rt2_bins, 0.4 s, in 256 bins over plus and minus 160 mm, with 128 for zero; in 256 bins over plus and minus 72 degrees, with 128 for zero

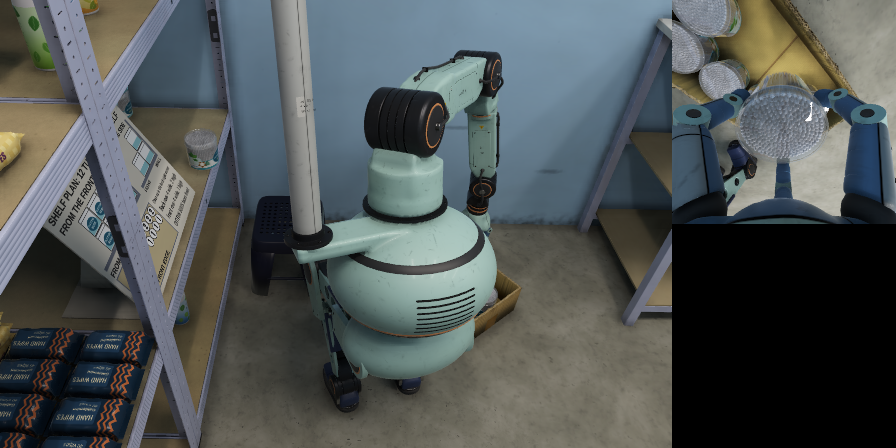R 232 -383 221, 2 -3 -100, -81 -58 0, 80, tips 0 -50 147, 41 22 146, -41 22 146. Base. Camera -818 392 1393, 71 -23 -66, -29 -96 2

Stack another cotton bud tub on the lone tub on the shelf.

0 147 149 144 130 130 135 139 128 128 128 128 128 128 128 128 128 128 128 128
